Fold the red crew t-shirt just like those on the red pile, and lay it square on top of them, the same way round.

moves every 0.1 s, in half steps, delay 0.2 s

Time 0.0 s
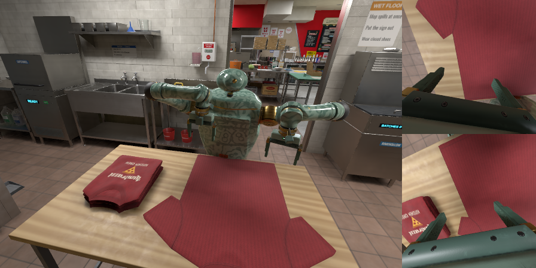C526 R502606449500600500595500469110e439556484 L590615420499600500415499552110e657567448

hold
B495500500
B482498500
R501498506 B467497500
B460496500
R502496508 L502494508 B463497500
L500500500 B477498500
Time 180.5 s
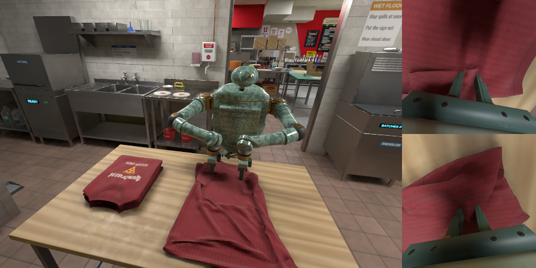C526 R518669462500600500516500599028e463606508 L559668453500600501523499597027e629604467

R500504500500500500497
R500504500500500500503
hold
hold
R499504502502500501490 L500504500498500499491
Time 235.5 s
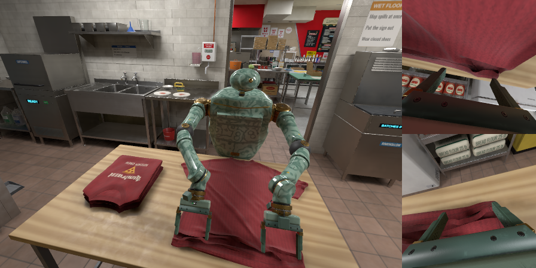C526 R493659357487575435402500519102e481603461 L569658342487576436598500480102e620611435

R501478506503502499493 L501478506503498499500
R500482510506510495500 L502480508508490503495
R501482513508518488493 L505482513512482508488
R500482524510522485500 L506482523515478510500
R501482537513524485493 L508482534518474510493
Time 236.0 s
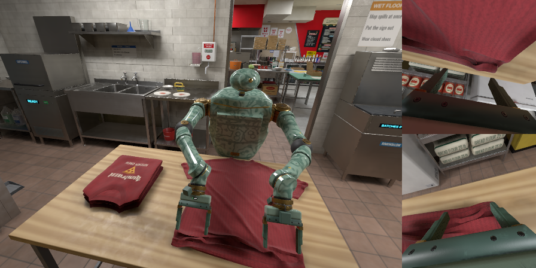C526 R493654358487578438402501522094e480599461 L569653343489577438599501483094e621609435

R502482550514526483500 L512482547518472510500
R503482560514528483493 L514480558518472510493e536490500
R504484573514528483500 L519484568519472511500e548490501
R505484578514528483492 L521484575519472511492
R506486587517530482500 L524486582521470512500
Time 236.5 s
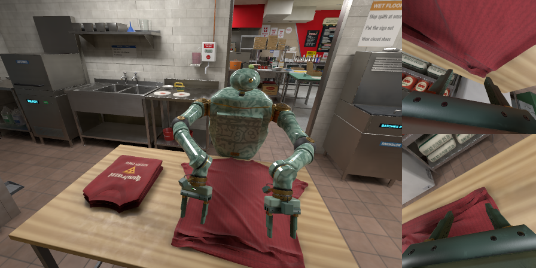C526 R494649368486585450411511544073e474594463 L572648353494585448599511507073e625607434

R507486589517530482492 L522486585521470512492
R510488592515530481500 L524488589521470512500
R512492593516530480492 L524490589521470512492
R515494588516530480500 L525494585523468513500
R516496583517530482494 L524496582523468513494
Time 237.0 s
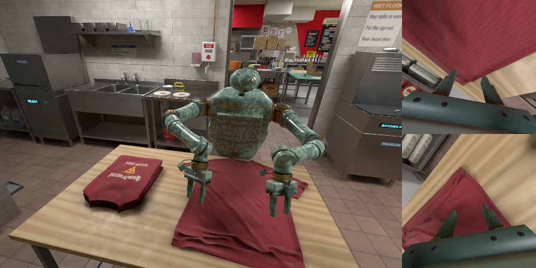C526 R496646390489593464428518567057e462588469 L578645374496593462592517534057e639605436

R520500581518530488500 L525500580520470506500
R521500575517528492500 L524502575519472501500
R515500549512518496500 L515502549513482499500
L505500521
hold
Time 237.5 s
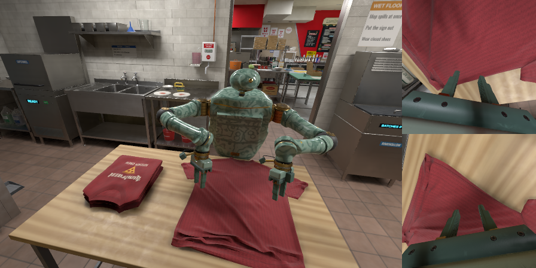C526 R500645411494598479451516586043e454587475 L584644394498597478578516560043e650601439

hold
hold
hold
R501500503
R502498504
hold
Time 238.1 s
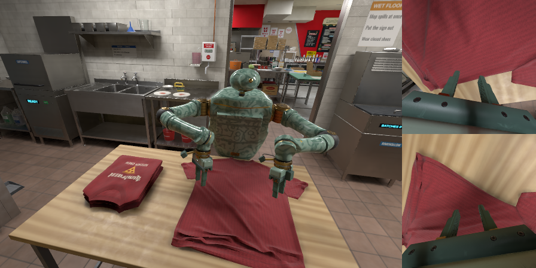C526 R501645413494598481454514588043e454587475 L585645397498598480576514563043e651601439

hold
hold
R510504536506512499493 L511502534506488499493
R520506570512524496486e492494509 L522506571513476499486
R527508588517530497500 L530506588516470499500
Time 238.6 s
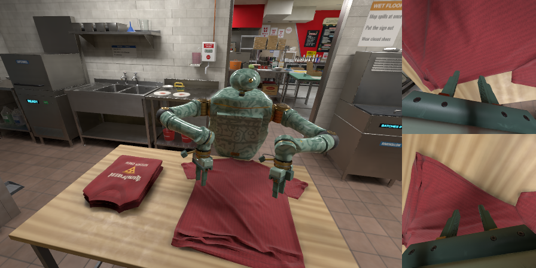C526 R501645413494598481454514588043e454587475 L585645397498598480576514563043e651601439

R529508592517530497494 L530510591517470497494
R527512588517528497500 L530514588517470497500
R525512585518528495494 L527514584518472498493
R524514582518528495500 L527514581518472498500
R525514577517528497493 L525514577517472497494
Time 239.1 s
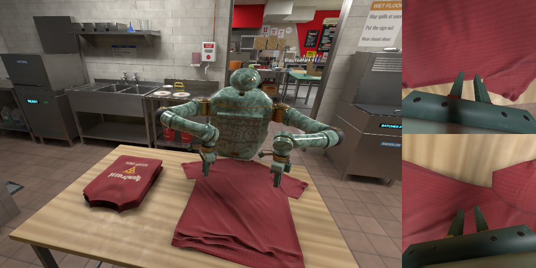C526 R508648434494600495476504597023e452588477 L592647417504600493559504580023e659597443

R520514570517528497500 L522516571517472497500
R518516563517528497497 L520518562516472499497
R516516552515526496500 L517516553516472499500
R516514545515524496495 L516516545516474499495
R511514534514522497500 L512514535516476499500
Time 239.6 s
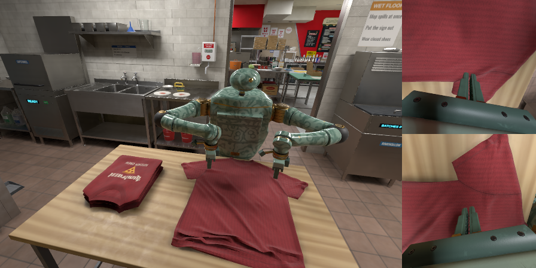C526 R513652452498599510501490599004e450594479 L598652436505600508538491592004e666595447

R506514526512520496500 L509514526513480499500
R504514519508512498500 L506514519508488498500
R504514515504504498500 L504514515506496499500
R504512512503500499500 L503514514
R504514512503500499500 L504512512503500499500
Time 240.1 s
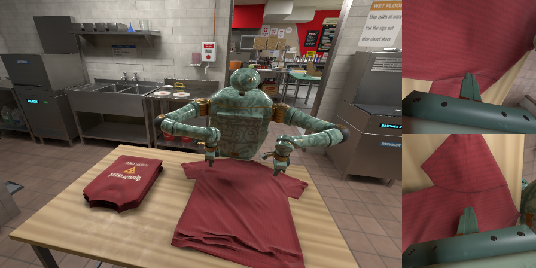C526 R516656461504598521519479596000e449600480 L601656444504598520519479596000e669597449

R502514511503500499500 L502512511
R502514508 L502514508503500499500
R502514508503500499500 L502514508
R502514508 L502512508
R501512506 L500512507503500499500
